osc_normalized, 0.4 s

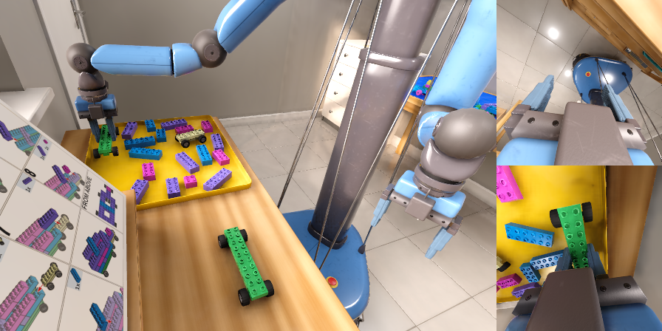R 571 -510 72, 0 0 -100, 91 -40 0, 30. L 296 261 94, 0 0 -100, 0 -100 0, 94. Base. Camera 773 262 472, -61 -55 -57, -70 71 7

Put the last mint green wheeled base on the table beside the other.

[-0.083, 0.523, 0.065, 0.000, 0.000, 0.000, 1.00, 0.000, 0.000, 0.000, 0.000, 0.000, 0.000, -1.00, 0.000, 0.000, 0.000]
